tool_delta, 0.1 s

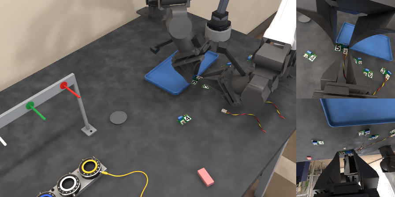R 101 571 687, 48 83 -29, 51 0 86, 39. L 139 573 677, -69 57 45, 54 -1 84, 18. Camera 652, -3 69 72, 100 5 0

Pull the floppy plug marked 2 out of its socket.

R500501500500500500490 L500500500500500499482
